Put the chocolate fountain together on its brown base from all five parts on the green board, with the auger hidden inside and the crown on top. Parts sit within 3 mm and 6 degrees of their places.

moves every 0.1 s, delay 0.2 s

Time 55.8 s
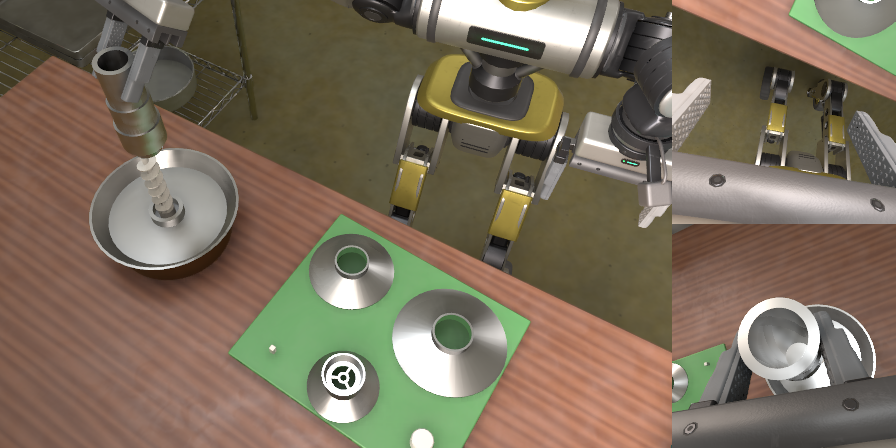C558 R425629385457576451425500566047e444625475 L576655360500600500406500534110e644620373

R498512502e497510505
R500508501
hold
hold
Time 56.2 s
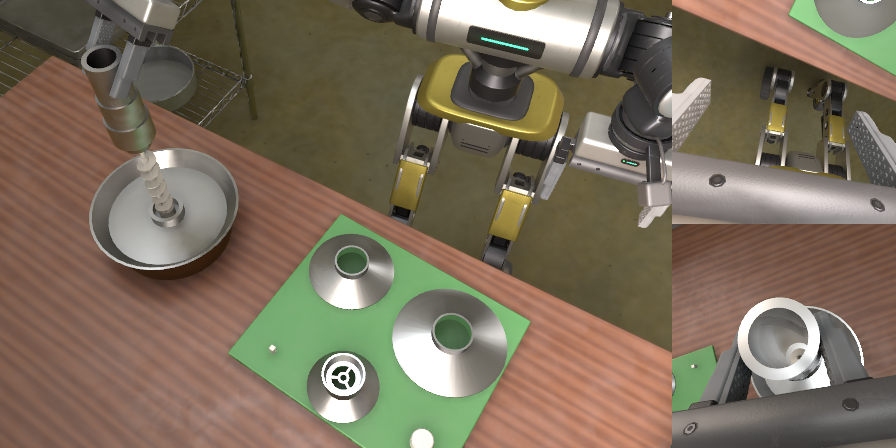C558 R422633388457576451425500566047e443630476 L576655360500600500406500534110e644620373

hold
R501506500499500499500
R501513500
R500516500
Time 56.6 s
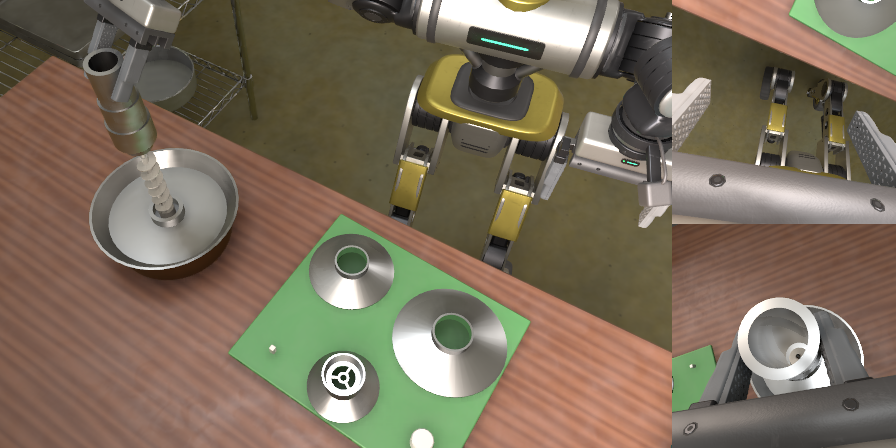C558 R422635388457576451425501566047e442631477 L577655360500600500406500534110e644620373

R500516500
R501519500
R501523500
R500529500
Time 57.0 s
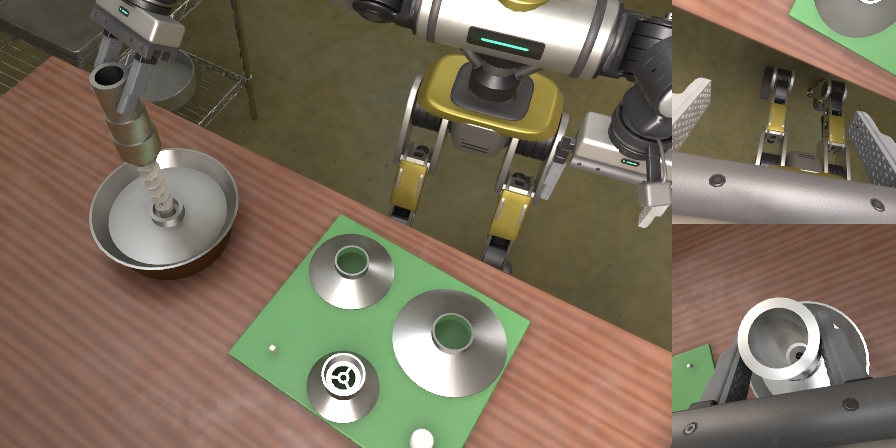C558 R422641388457575450425501566047e441635479 L576655360500600500406500534110e644620373

R500534500
R500537501
R500536501
R501532500
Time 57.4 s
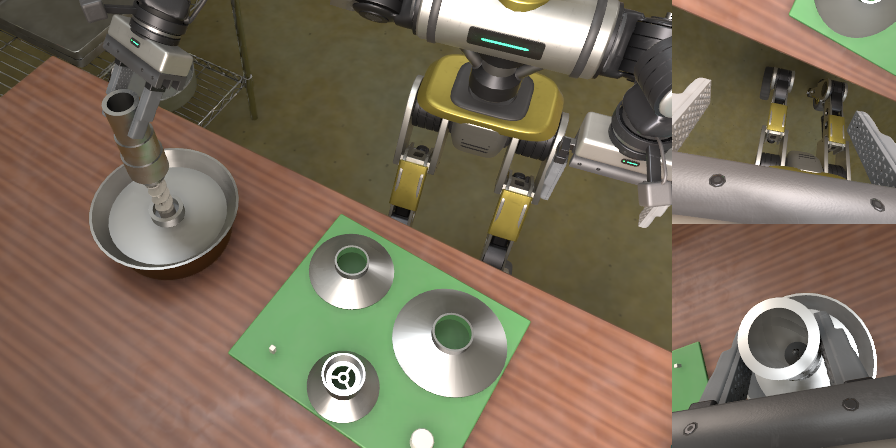C558 R422657388457575450425501566047e440642482 L576655360500600500406500534110e644620373

R501526500
R499518499501500498500
R498512498503500497500
R498509497504500496500e500491494
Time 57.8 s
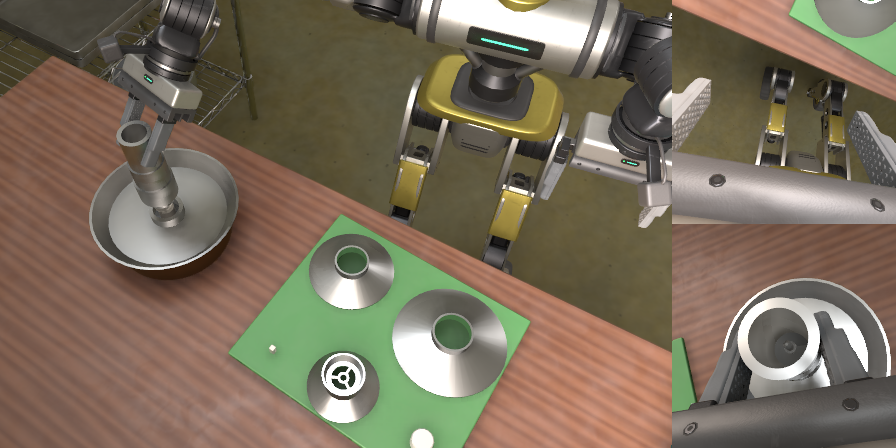C558 R422668388457576451425501566047e440647484 L576655360500600500406500534110e644620373

R498508497504500496500
R499504499503500498500
R499504500
R499503498
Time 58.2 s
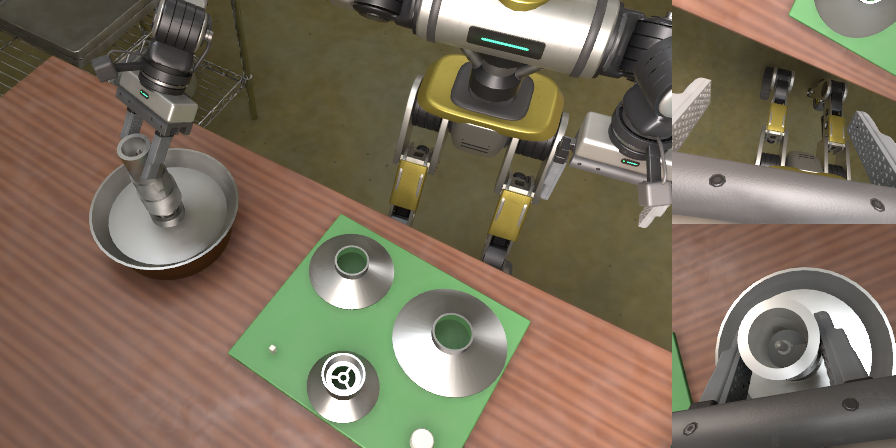C558 R421673386461580455425501566047e440644482 L576655360500600500406500534110e644620373

R497501497
R498501498499500501500
R500502500
R501502500498500501500
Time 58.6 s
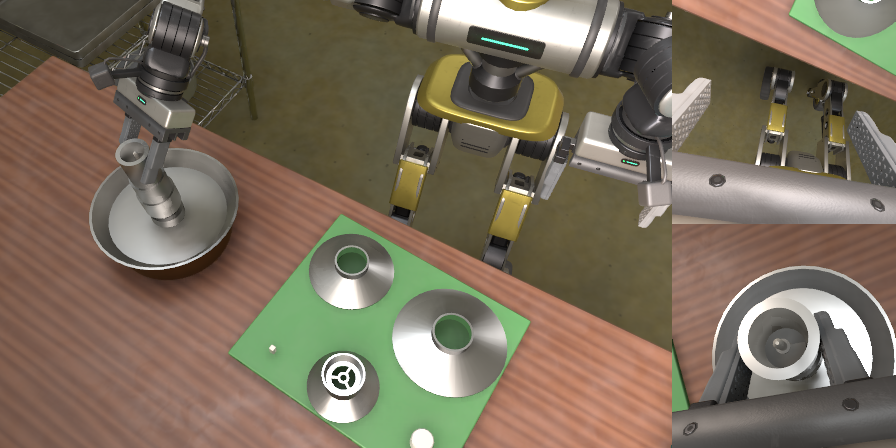C558 R420674386462581456425501566047e440644481 L577655360500600500406500534110e644620373

hold
hold
hold
R502500502497500502500
